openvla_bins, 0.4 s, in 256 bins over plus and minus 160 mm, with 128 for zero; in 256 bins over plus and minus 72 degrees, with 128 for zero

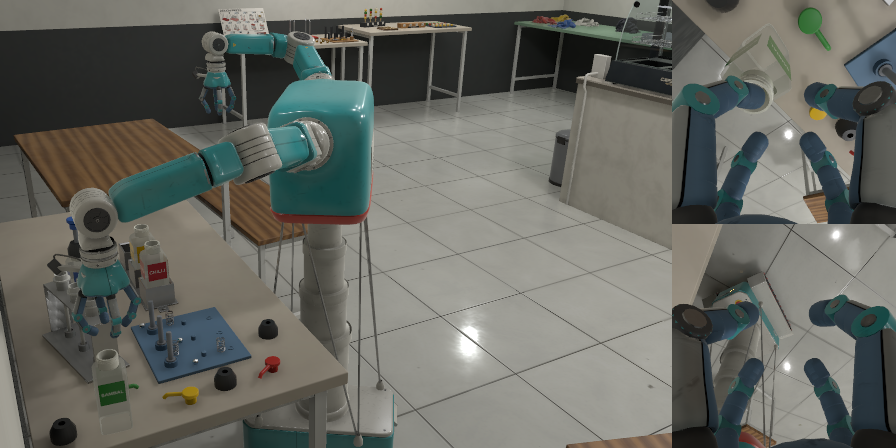R -389 -380 2220, -2 92 39, 96 -10 27, 49, tips 0 -31 123, 31 0 123, 0 31 123, -31 0 123. L -398 178 1176, -1 92 39, -56 -33 76, 40, tips 0 27 122, 26 0 121, 0 -26 121, -26 0 121. Base. Camera 825, 2 -92 -39

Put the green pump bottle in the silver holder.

128 128 128 128 128 128 99 128 128 128 128 128 128 128 128 128 128 128 128 127 138 124 127 127 128 100 128 136 130 139 128 131 128 117 131 117 128 131 128 128 128
